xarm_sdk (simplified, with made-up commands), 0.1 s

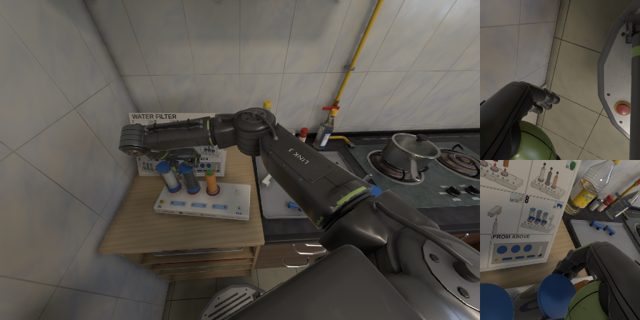R 546 -24 1002, 1 0 -100, 37 -93 0, 49, tips 16 11 125, 24 75 126, 7 76 126, -10 43 56, -22 42 51. L 28 257 487, -76 -24 -61, -39 -59 71, 96, tips 15 12 123, 21 -106 124, 4 -106 125, -13 -107 122, -28 -104 102. Base. Head -25 45. Camera 98 -32 1444, 64 -30 -71, -42 -91 0
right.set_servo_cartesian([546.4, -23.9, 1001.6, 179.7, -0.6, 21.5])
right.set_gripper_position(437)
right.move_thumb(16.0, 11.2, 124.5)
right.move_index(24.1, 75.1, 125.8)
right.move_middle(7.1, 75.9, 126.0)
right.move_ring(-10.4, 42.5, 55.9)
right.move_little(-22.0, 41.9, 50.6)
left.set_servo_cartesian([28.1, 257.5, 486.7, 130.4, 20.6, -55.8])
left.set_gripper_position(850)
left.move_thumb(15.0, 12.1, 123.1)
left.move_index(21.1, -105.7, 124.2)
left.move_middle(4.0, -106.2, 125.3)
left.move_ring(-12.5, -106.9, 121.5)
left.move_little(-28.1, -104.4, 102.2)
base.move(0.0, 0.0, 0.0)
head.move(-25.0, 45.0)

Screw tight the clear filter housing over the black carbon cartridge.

right.set_servo_cartesian([545.6, -24.9, 1003.7, 179.4, -0.8, 6.7])
right.set_gripper_position(302)
right.move_thumb(14.9, 24.4, 123.4)
right.move_index(22.9, 67.4, 124.6)
right.move_middle(6.2, 67.0, 123.5)
right.move_ring(-10.6, 42.8, 55.7)
right.move_little(-21.5, 41.5, 50.8)
left.set_servo_cartesian([27.9, 257.5, 486.7, 130.4, 20.7, -55.8])
base.move(0.0, 0.1, 0.0)
head.move(-24.9, 45.0)
